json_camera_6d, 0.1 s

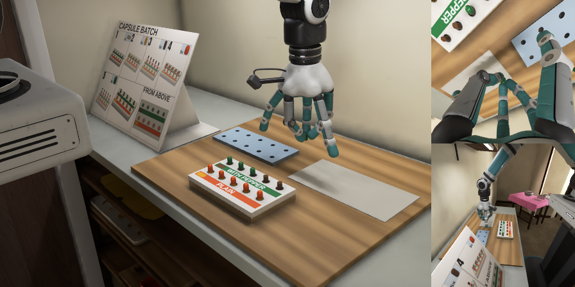R 181 -20 877, 9 90 42, 79 -32 53, 8, tips 0 -11 146, 89 -29 145, 7 10 146, -7 10 146, -95 -31 143. Base. Camera 451, -8 -91 -41
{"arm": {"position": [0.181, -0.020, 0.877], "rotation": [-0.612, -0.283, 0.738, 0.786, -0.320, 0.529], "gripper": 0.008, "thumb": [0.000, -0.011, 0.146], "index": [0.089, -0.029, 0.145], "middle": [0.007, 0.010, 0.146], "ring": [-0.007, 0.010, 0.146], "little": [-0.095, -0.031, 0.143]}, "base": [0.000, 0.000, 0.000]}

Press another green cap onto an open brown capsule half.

{"arm": {"position": [0.133, 0.002, 0.837], "rotation": [-0.610, -0.285, 0.739, 0.788, -0.311, 0.531], "gripper": 0.000, "thumb": [0.000, -0.004, 0.141], "index": [0.089, -0.029, 0.145], "middle": [0.003, 0.005, 0.143], "ring": [-0.003, 0.004, 0.142], "little": [-0.100, -0.032, 0.139]}, "base": [0.000, 0.000, 0.000]}
